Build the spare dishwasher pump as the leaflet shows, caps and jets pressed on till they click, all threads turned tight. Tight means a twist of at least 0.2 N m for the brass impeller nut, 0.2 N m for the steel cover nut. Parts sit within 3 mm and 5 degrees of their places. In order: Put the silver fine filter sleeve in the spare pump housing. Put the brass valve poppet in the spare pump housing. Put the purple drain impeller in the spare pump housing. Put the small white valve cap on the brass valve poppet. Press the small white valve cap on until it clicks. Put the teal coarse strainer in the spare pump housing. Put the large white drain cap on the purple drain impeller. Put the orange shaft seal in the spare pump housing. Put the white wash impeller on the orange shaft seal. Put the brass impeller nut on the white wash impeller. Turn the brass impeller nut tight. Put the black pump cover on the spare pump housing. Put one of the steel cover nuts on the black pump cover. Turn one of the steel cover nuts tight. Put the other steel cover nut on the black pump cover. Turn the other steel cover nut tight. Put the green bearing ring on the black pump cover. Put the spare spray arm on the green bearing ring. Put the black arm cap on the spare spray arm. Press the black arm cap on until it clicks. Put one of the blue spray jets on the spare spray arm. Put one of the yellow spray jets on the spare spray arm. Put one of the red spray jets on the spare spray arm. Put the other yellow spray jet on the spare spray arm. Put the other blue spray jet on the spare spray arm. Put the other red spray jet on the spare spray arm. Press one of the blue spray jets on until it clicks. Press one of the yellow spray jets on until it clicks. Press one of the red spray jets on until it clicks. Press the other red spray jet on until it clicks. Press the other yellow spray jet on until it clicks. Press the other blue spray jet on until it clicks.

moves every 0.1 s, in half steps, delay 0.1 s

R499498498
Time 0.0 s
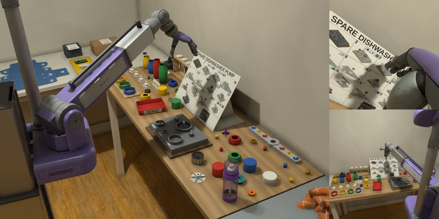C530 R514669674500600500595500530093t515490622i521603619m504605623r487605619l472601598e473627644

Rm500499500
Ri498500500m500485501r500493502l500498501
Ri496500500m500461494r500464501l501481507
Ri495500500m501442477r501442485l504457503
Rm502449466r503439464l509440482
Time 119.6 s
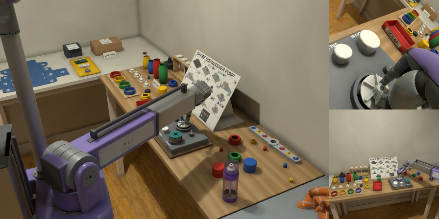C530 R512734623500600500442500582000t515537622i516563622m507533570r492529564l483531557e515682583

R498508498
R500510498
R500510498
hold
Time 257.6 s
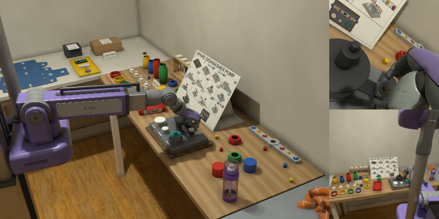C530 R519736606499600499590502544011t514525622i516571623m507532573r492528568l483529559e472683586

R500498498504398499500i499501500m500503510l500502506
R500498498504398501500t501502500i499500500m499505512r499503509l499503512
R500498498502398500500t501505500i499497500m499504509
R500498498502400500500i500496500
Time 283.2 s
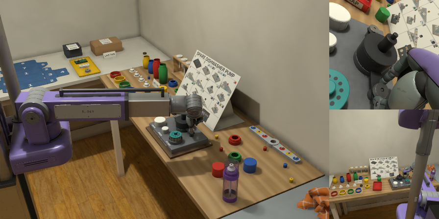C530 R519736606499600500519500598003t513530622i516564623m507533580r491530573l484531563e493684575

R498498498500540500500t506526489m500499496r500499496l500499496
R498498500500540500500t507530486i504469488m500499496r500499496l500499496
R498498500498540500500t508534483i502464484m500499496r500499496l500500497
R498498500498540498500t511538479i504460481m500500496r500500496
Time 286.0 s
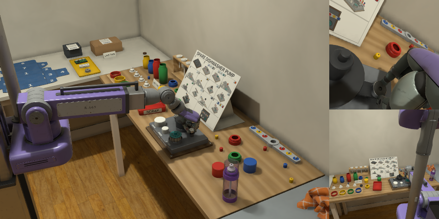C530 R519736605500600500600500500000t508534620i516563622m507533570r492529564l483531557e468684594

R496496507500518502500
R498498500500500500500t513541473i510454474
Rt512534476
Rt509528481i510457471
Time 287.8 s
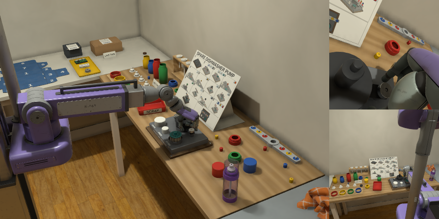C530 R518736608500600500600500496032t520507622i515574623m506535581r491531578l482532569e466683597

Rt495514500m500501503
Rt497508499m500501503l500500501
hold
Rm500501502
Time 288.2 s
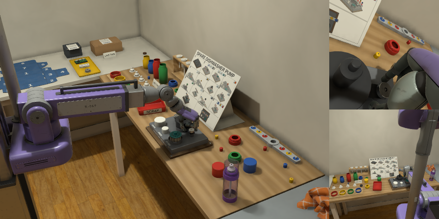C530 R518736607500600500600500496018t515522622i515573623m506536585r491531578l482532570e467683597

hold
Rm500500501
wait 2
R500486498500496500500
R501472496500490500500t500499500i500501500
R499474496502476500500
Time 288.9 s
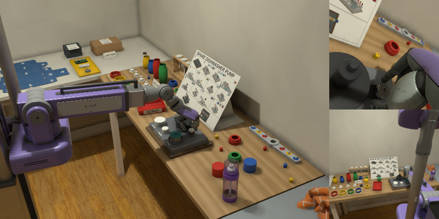C530 R518733607500600500600500500017t515522622i515573623m506536587r491531579l482532570e467681596

R498486498502462500500
R498492498500452500500
R500490498500450498500
R501490496500448498500
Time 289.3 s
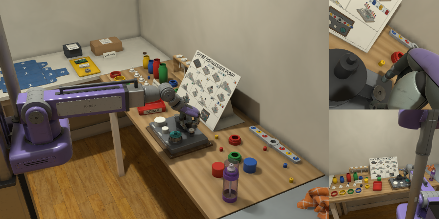C530 R518731607500600500596501530018t515521622i515574623m506536587r491531579l482532570e469679589

R501492496502448500500
R501492496502448500500
R501492494500448500500
R501496494500448500500
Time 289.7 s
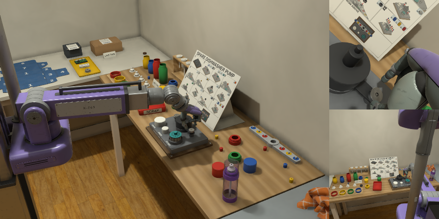C530 R519730607500600500579500562018t515521622i515574623m506536587r491531579l482532570e474678582

R501500494500448500500
R501504494502450500500
R501506494502452500500
R501510496500462500500
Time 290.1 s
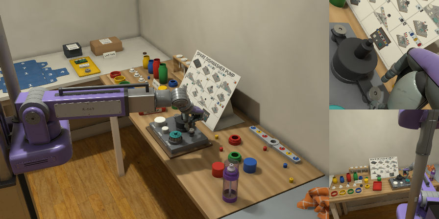C530 R519730606500600501552500585018t515521622i515574623m506536587r491531579l482532570e483679577

R500512498500476500500
R498508500500488500500
hold
hold
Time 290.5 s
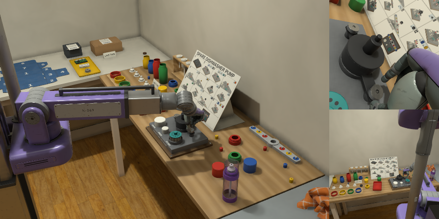C530 R519732606500600500542500591018t515521622i515574623m506536587r491531579l482532570e486681576

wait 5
Ri500501500
Rt500496501i501506500m499502505
Rt500486502i503516499m498515522
Rt500476501i505524497m499536533
Rt500474499i506523496m500555529
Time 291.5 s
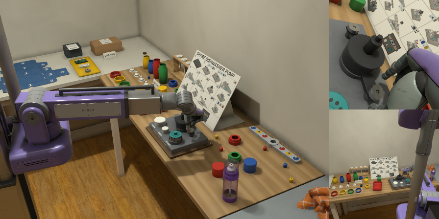C530 R519732606500600500542500591046t515509624i518589623m505550608r491531579l482532570e486681576

Rt500481498i506515497m502553515
R498498500m502536503
hold
hold
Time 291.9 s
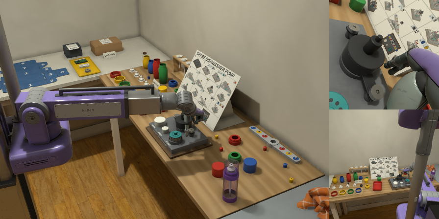C530 R519732606500600500542500591093t515490622i524603619m506604623r491531579l482532570e486681576

Rt500502500i500498501m500498500
Rt501506500i500495502m500493500
Rt501509500i500492502m500490500
Rt500510500i500491503m500489500
Rt500511500i500490502m500489500
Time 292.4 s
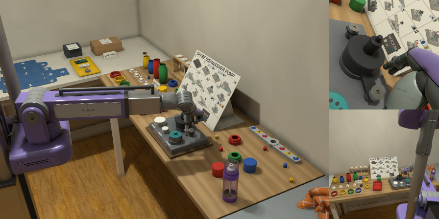C530 R519732606500600500542500591084t515497622i524597621m506597623r491531579l482532570e486681576

Rt500511500m500489500
Rt500511500i500492501m500489500
Rt500509500i500491500m500489500
Rt500507500i500489500m500489500
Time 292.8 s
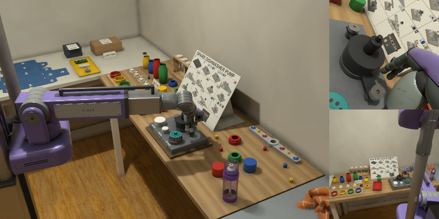C530 R519732606500600500542500591059t515510622i524587623m506583623r491531579l482532570e486681576

Rt500505500i500489500m500495500
Rt500505500i500495500m500496500
Rt500506500i500496500
Rt500500499i500498500m500496500r500500499
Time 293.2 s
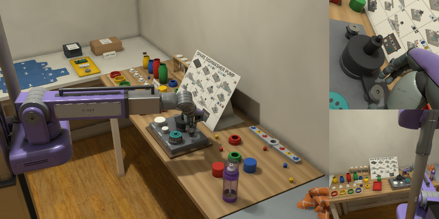C530 R519732606500600500542500591043t515517622i524576623m506575623r491531579l482532570e486681576

Rt500496500i500499500m500499500
Rt500499500m500501500
Rt500503500
R500502500t500502500i500499500m500500499
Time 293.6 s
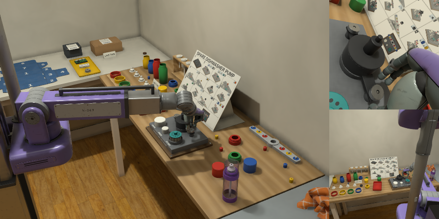C530 R519732606500600500542500591041t515517622i524574623m506574623r491531578l482532570e486681576

R500506500t500508499i500495500m500496499r500499497l500500499
R498510500t500502500i501500500m500500501r500500499l500500501
R498510500t500504499i500499500m500499500l500500501
R498510500t500509498i499496499m500496499r500499497l501500499
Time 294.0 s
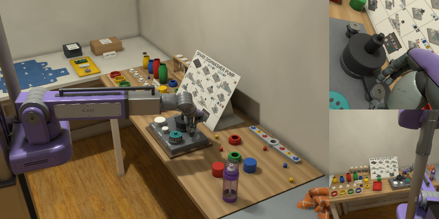C530 R519734606500600500542500591035t515522622i524573623m506573623r491531578l482532570e486682577

R498508498t500502500i500496500m500497500r500500501l500500501
R498504498t499502501i500496500m500496500r500500501
Rt499501502m500497501r500500501
Ri500496500m500496500
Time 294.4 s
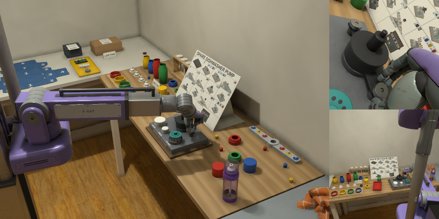C530 R519736606500600500542500591027t515526622i524568623m506568623r491531579l482532570e486683576

Rt500505500i500496500m500496500r500500499
Rt500506500i500496500m500495500
Rt500503499i500496499m500495500
Rt500501499i500495499m500501500
R500500500t501507498i500499500m500497499
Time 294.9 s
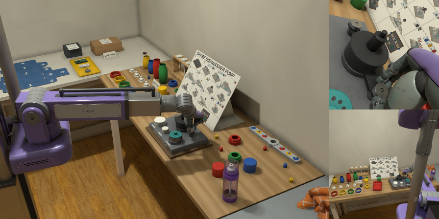C530 R519735606500600500542500591020t515528622i524563623m506564623r491531578l482532570e486683577

Rt501514496i499497500m500494498r500499497l501500498
Rt502519494i499494499m499491497r500499496l502499496
Rt501516495m499493497r500499496
Rt501517494i499493498m499492496r500499496l502500496
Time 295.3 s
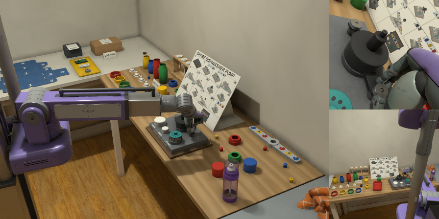C530 R519736606500600500542500591018t515530622i524562623m506564623r492530575l483531567e486684577

Rt502519493m500491496r500499496l502500496
R500498498500508502500t504531486i498487496m500485493r500499496l501499496
R500498498500524500500t506544474i496478492m499478489r500499496l501499496
R498498500500534500500t507546470i496476491m498475487r500499496
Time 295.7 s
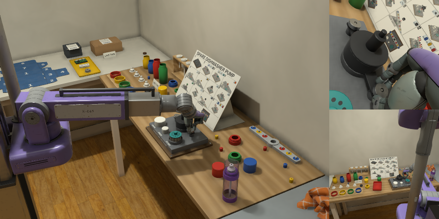C530 R519736606499600500548500588016t515531622i523561622m507563623r492529571l484530562e484683577

R500498500500540500500t508547470r500499496l500500498
R503498497500542500500i499476491m498474486r500499496l500500498
R503498495500542498500t513547469r500499496
R505498495500534498500r500500496l501501498
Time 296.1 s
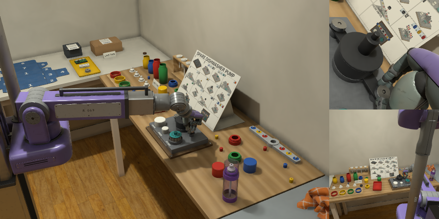C530 R518736607499600501570500571016t507531622i519560622m507564623r492528567l483530559e477683580

R506498493498526498500
R506498491498520500500t519547468m498473485l500501499
R506498491500516500500
R507498489500516500500t522547468i501479492r500501497
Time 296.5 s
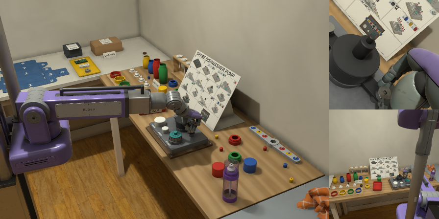C530 R518736607499600501579500561015t504531621i519559622m507564623r492528565l483531557e474683583

R500498498500498500500
hold
hold
R497498503
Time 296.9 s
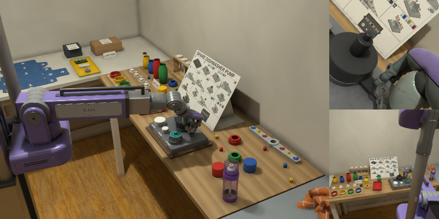C530 R519736606499600501578500562013t509533621i526558622m506563623r492529564l483531556e475683582

hold
Rt516539478i495483494m499478489
R499498504t507517494i498494498m500491496r500500499
R500498502498500500500t500499500i500501500m499500500r500500501
Rm499501500r499500500
Ri500501500m499501500r500500499
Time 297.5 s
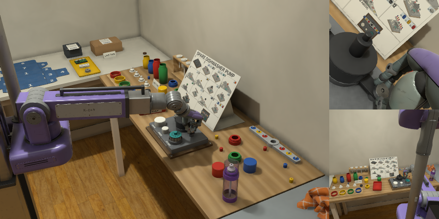C530 R519736606499600500578501562017t508530622i527559622m506564623r492529564l483531556e475683583

Rt501501499i500501500m500501499r500500499
Rt501500499i500503501m500503500
Rt503496499i499507501m500507500r500500503l500500502
Rt506494500i499510501m500509500r500499505l500499506
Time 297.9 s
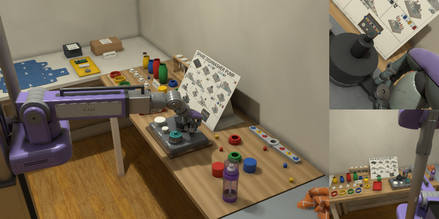C530 R519736607499600500578501562023t509527621i526563623m506568623r492529565l483531557e475683583

Rt507492500i498511500m500509500r499501509l500500506
Rt504495501l500501509
Rt502499501i499504499m501501500r499501505
Ri499501500r500501503l500501503
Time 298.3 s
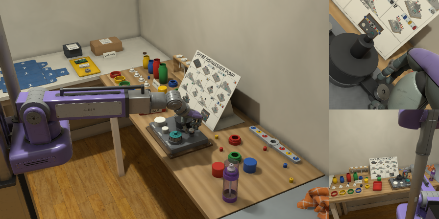C530 R519736607499600500578501562039t515521622i524573623m506577623r491530574l482531566e475683583

Rm500497500r500501503l500501502
R500486498t500499500i500501500m500498500l500501502
R500464498t500499500r500501502l500501504
R498434500500496498500
R495406503500488500500
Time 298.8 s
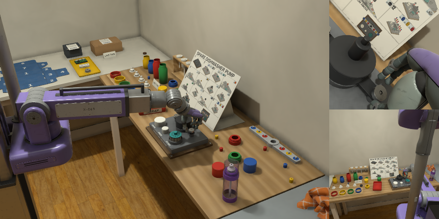C530 R519731607499600500578501562038t515521622i524574623m506574623r492531578l482532569e475678582

R489396520500478500500
R474414554502474500500
R459442585502472500500
R450472606500472500500
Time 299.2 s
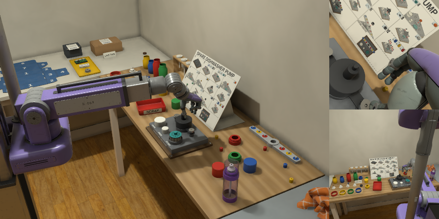C530 R515713614500600500568500573038t515521622i524574623m506574623r492531578l482532570e474664588

R449500612500470500500
R447526609502470500500
R459554585502474502500
R475582550502476500500
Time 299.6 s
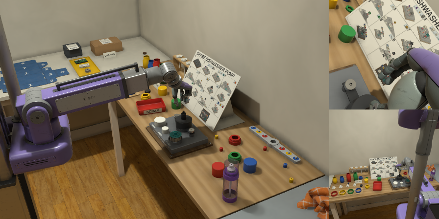C530 R505714636500600499552500585038t515521622i524574623m506574623r492531578l482532570e470667603

R490590518502482500500
R498574502
R498548498
R498522498
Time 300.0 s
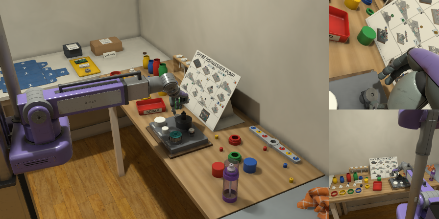C530 R504730641500600500543500590038t515521622i524574623m506574623r492531578l482532570e471680605

hold
hold
R500502498
R498506498
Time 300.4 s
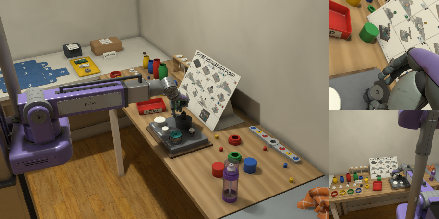C530 R503732641500600500543500590038t515521622i524574623m506574623r492531578l482532570e471681605

R498510498
R498510498t500502500i500499500m500498500
R498510498t500505500i500495500m500495500
R498508498t500505500m500495500
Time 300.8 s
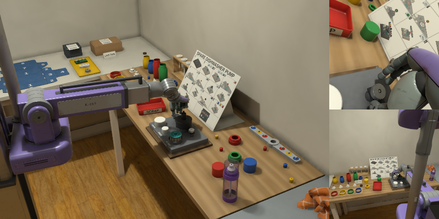C530 R503735640500600500543500590035t515523622i524573623m506572623r492531578l482532570e471683605

R498504498t500505500i500495500m500495500
Rt500504500i500495500m500495500
Rt500504500i500495500m500495500
Rt500504500i500495500m500495500
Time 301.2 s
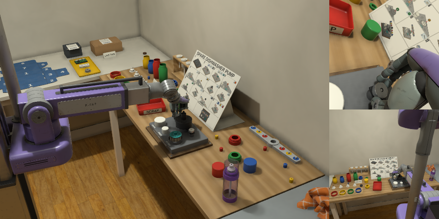C530 R503736640500600500543500590023t515528622i524566623m506566623r492531578l482532570e471683605

Rt500502500i500495500m500495500
Rt500499500i500495500m500500499
Rt500502499i499499500m500498499
Rt501510497i499497499m500495498r500500498l500500499
Rt501516495i498494499m499492498r500499496l501499496
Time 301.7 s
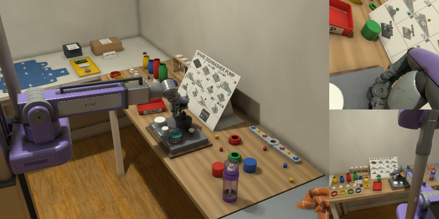C530 R503736640500600500543500590020t515529622i524563623m507564623r492531578l482532570e471683605

hold
Rt501513496r500499496l502499496
Rr500499496l501499496
Rm500493497r500499496
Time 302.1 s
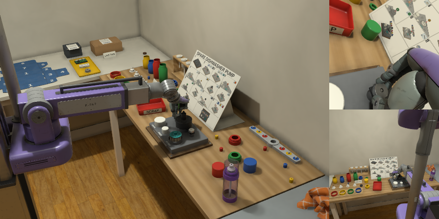C530 R503736641500600500543500590018t515530622i523562623m506563623r492530574l483531564e471683605

R501498496500508500500t502522491i499490497m500489495r500499496l501499496
R501498496500522500500t504533484i498484495m499483492r500499496
R500498498500534500500t504535483i497482494m499481491r500499496l501500497
R500498498500540500500t505538479i496480493m499479489r500499496
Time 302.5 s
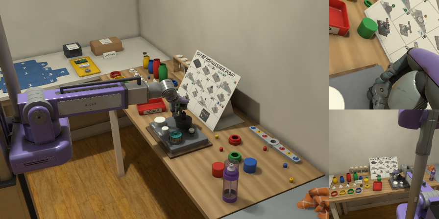C530 R503736640499600500555500584015t514531621i524562623m505562622r492529569l484530560e468683606

R500498498500540500500t506540477i496478492m500480489r500499496l500500498
R500498498500540498500t508542474i496477491m499478488r500500496
R498498500500538498500t509544472i495476491m495476487l500501499
R498498500500538500500t511545471m495475486r500500497l500501499
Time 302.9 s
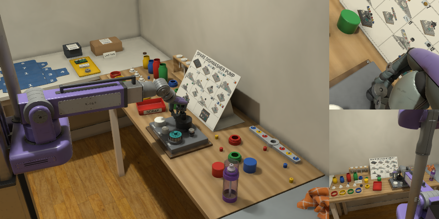C530 R503736640500600500576500565014t510532621i526560622m507563623r492528566l483530557e462683609

R500498498500540500500i494477491r500500497
R503498497498540500500t515544471
R503498495498540500500
R501496494500540500500t519544471m498474485
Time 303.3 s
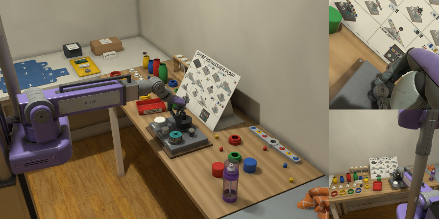C530 R503736641500600500591500542012t506533620i526558622m507563623r492528564l483531556e457683614

R501496494500542500500
R501498496498542500500
R501496496498536500500t520543471i493478491
R501496494500526500500t521544470
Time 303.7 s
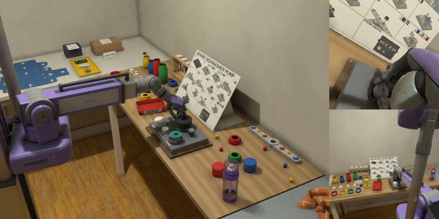C530 R503736641500600500599500517012t506533620i526558622m506563623r492528564l483531556e455683619

R501496494500518500500
R501496494498516502500t522544469i493477490
R501498494498514502500
R500498498500514500500t521544468i494474488m499476486
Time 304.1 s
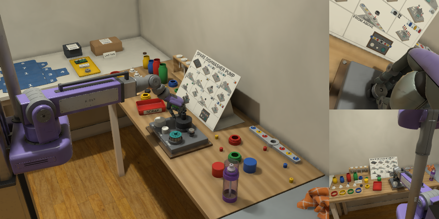C530 R504736639500600500600500506010t510533621i526561623m505556620r492528564l483531556e455683621

R499498504500520500500i493471487m500485491
R499498506500530502500t518544469i493469487m500488493
R499496506500532502500
R501496504500524500500
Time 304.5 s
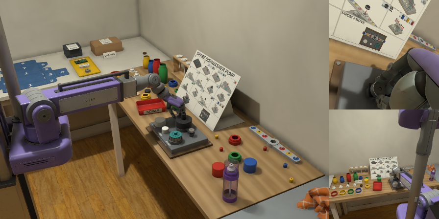C530 R503736639500600500599500489009t509534620i525562623m503555619r492528564l483531556e454683625

R501498504500518500500
R499496504500516500500i494469486m502488494
R500498500500496500500
hold
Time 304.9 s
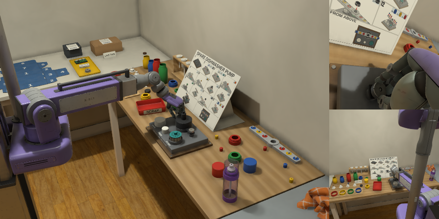C530 R503736640501600500598499483008t507534620i525561623m501554619r492528564l483531556e454683626

R498498498t522543469i494469486m504490495
R500498500i494467485
hold
R499498504t513527487i495480494m500494497
